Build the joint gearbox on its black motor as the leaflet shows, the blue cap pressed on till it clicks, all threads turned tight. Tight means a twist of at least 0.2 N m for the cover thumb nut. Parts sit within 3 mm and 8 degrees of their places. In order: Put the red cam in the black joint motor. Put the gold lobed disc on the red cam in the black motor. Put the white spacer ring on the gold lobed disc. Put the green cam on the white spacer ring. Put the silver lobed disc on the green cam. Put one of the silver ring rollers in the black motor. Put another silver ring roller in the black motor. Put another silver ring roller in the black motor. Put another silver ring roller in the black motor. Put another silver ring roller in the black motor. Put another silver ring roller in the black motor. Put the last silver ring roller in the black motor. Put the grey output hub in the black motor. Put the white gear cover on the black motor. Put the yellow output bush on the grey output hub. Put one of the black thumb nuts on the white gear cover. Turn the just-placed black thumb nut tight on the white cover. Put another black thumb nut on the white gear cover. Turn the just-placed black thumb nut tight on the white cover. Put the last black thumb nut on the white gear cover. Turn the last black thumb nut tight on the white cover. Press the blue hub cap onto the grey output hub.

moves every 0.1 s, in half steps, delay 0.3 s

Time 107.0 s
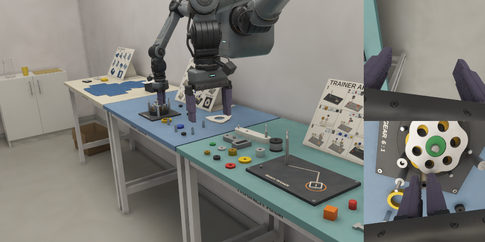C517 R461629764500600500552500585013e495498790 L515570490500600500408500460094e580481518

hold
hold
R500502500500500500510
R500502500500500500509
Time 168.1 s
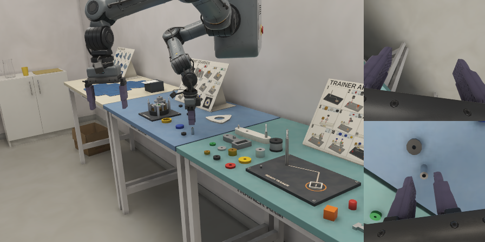C517 R502633678500600500512500599030e485535743 L438570534500600500401500511094e508481526

R500530500
R502534499
R500528500
R498516501
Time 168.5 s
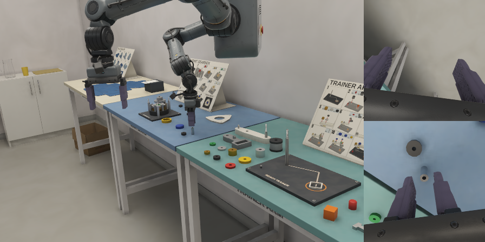C517 R502636678500600500512500599030e486536743 L438570534500600500401500511094e508481526

hold
hold
R500500500500500500470
hold
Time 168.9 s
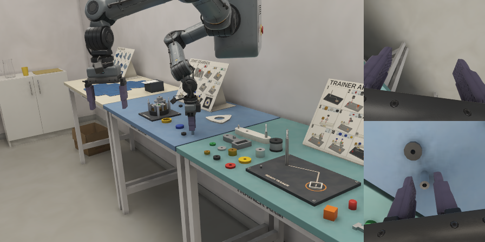C517 R502640678500600500512500599030e487540743 L438570534500600500401500511094e508481526

hold
hold
hold
hold
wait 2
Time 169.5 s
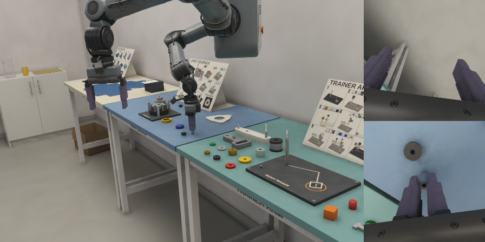C517 R502641678500600500512500599014e487540743 L438570534500600500401500511094e508481526

R498476501
R496452505500502500500
R483448529
R470454555500502500500
R458458573499504498500
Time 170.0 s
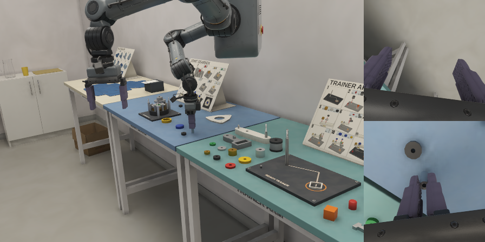C517 R502638678500600500512500599013e487539743 L438570534500600500401500511094e508481526

R454464581499506498500
R453470584500506500500e534452581
R452472585500504500500
R450474586500504500500
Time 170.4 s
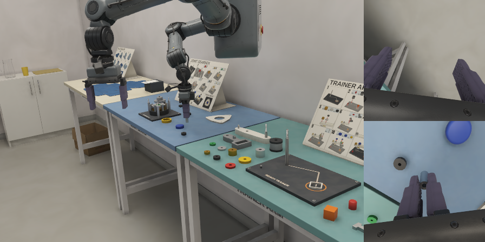C517 R495627691500600500515500599013e489529755 L438570534500600500401500511094e508481526

R451476587502506499500
R451478587503506501500
R450478586501504502500
R451480587500504500500
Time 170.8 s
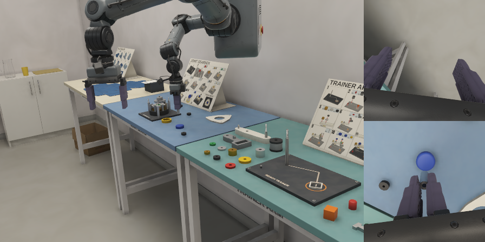C517 R484621710500600499519501598013e498520773 L438570534500600500401500511094e509481526

R450480589500506500500
R451482587500506500500e532476529
R451484587500506500500
R450486589
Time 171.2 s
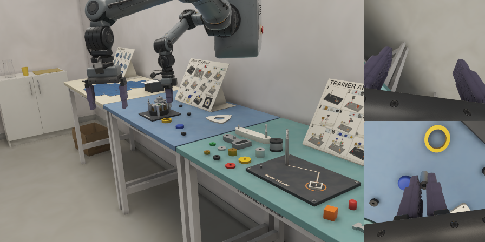C517 R473616730500600500523500597013e507514784 L438570534500600500401500511094e509481526

R450486589501504502500
R451488587501506502500
R450490589500506500500
R450492589502506499500
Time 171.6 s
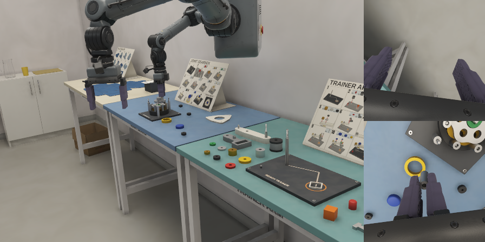C517 R462612749500600499526500596013e514511789 L438570534500600500401500511094e509481526

R451496587503506501500
R454504581501504502500
R460514569501504502500
R475530544e479510483
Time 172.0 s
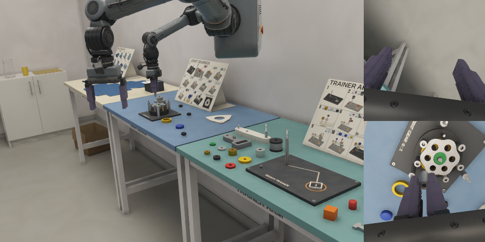C517 R452611767501600500530500595013e514510789 L438570534500600500401500511094e508481526

R488544518e484520487
R498548504500500500500e489526491
R503542501
R497520499
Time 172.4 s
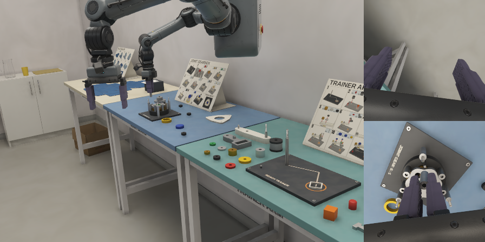C517 R444615782500600500533500594013e510512786 L438570534500600500401500511094e508480526

hold
hold
hold
hold
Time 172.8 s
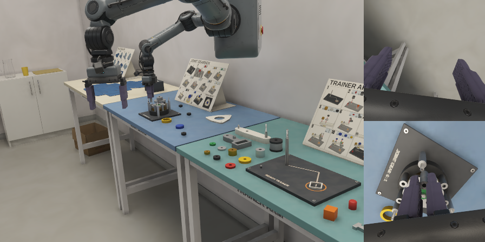C517 R443622782500600500533500594013e508516784 L438570534500600500401500511094e509481526

R502504499
R506508498
R508510497
R505510497
R501510497
R500510500
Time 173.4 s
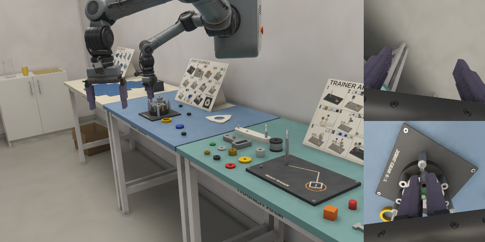C517 R444623782500600500533500594013e508517784 L438570534500600500401500511094e508481526

hold
hold
hold
R500508500
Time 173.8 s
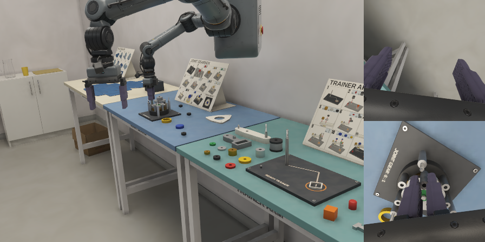C517 R444625781500600500533500594013e508518784 L438570534500600500401500511094e508481526

R500516500
R500520500
R500518500
R500514500
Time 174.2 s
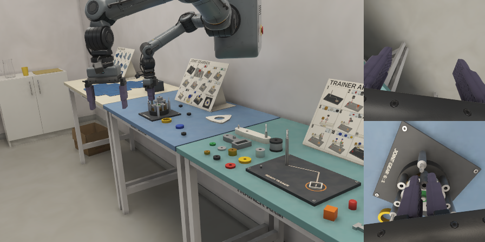C517 R444626781500600500533500594013e508518784 L438570534500600500401500511094e508481526

R500512500
R500510500
R500508500
hold
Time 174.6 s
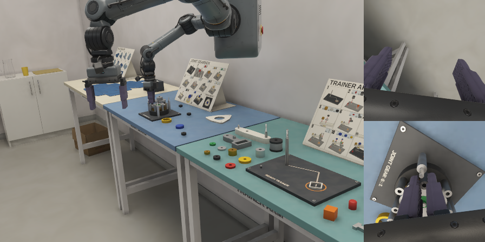C517 R444630781500600500533500594013e507521783 L438570534500600500401500511094e508481526

hold
R500502500500500500510
hold
hold
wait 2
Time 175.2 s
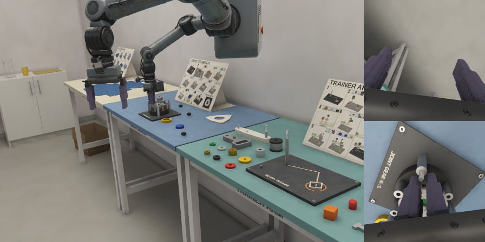C517 R444632781500600500533500594013e507522783 L438570534500600500401500511094e508481526

hold
R500486500
R500462500
R498442501
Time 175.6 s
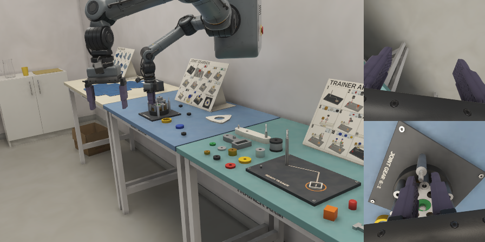C517 R445632781500600500533500594023e507522782 L438570534500600500401500511094e508481526

R498436501
R500450500
R502478499
hold
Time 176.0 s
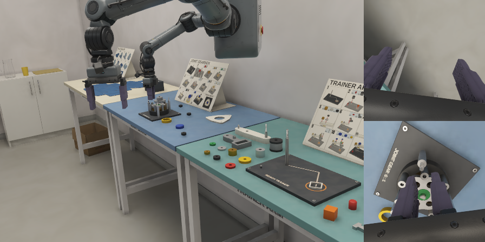C517 R444623782500600500533500594023e509518784 L438570534500600500401500511094e509481526

hold
hold
L500502500
R500498500 L500508500
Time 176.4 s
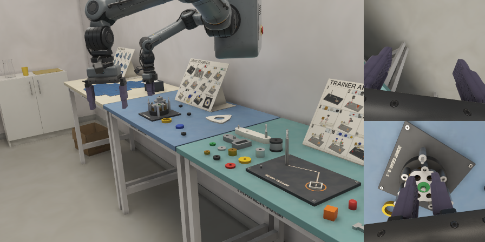C517 R444618781500600500533500594023e510514786 L438570534500600500401500511094e509481526

Re502502503 L500516500e500516500
Re505508504 L500524500e500526500
Re506514505 L500528500e500530500
Re506514505 L500532500e500532500
Re506516505 L500536500e500536500
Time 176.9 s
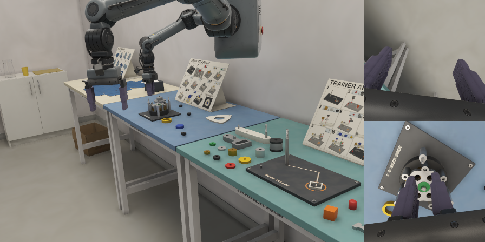C517 R444618781500600500533500594023e510514786 L438571534500600500401500511094e508483526

Re508518504 L500538500e500536500
Re507518503 L500536500e500536500
Re507518503 L500532500e501534502
Re504516502 L500528500e501530502
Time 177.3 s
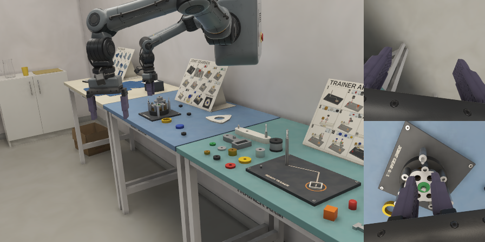C517 R444618781500600500533500594023e511518787 L438579534500600500401500511094e508490526

R500500500 L500520500e500522500
R500502500 L500514500e500512500
Le500506500
hold
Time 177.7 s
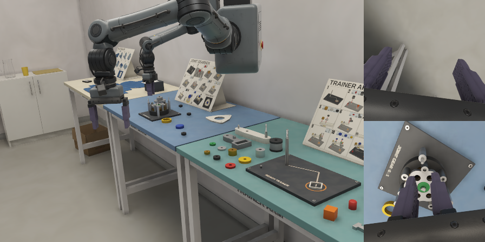C517 R445618781500600500533500594023e513522788 L438587534500600500401500511094e508498526

hold
hold
R509500530497526502533
R518498565493554505500
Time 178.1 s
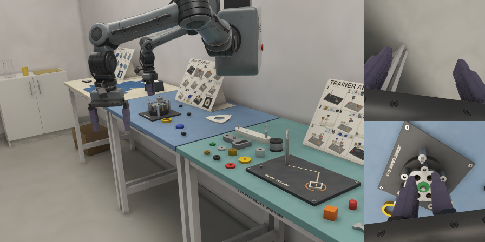C517 R445618781500600500533500594023e513523788 L438588534500600500401500511094e509499526

R528498590491572504500
R531500598490582502500
R530502599488584504500
R529502602487584502500
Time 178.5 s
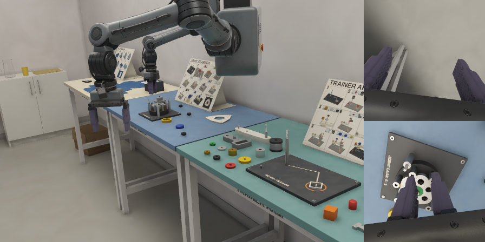C517 R447617791498600497557504582031e517524791 L438588534500600500401500511094e509499526

R532504602486584500500
R530504599484586499500
R531508600483584497500
R530514596482580495500e458522478
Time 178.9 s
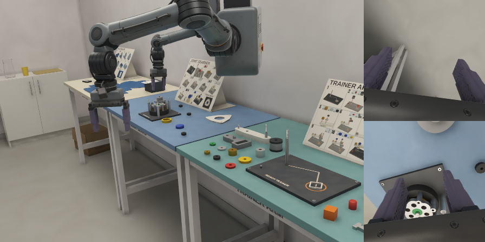C517 R454618813492599490595511529056e526528796 L438588534500600500401500511094e509499526

R525518582484570494500e438526460
R519516572488558496500e437540458
R516518565491550497500e460554467
R511532548492538496500
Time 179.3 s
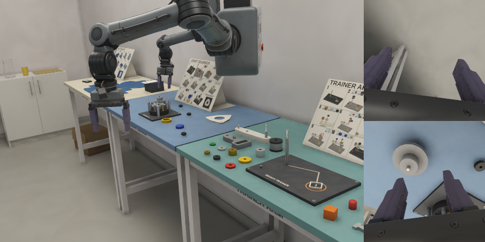C517 R461620835486598483594507466056e523533795 L438588534500600500401500511094e509499526

R509548530493524497500
R505556514e514538503
R501552504e515524504
R499530503501502502500e508514502
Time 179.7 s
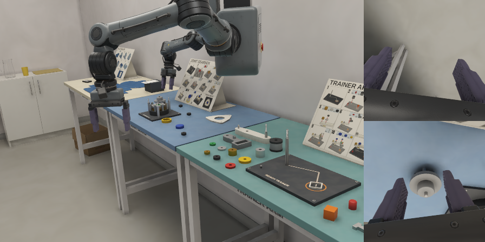C517 R464625846484597481578501438056e514544788 L438588534500600500401500511094e508499526

R499510503e504502502
R498502501
hold
hold
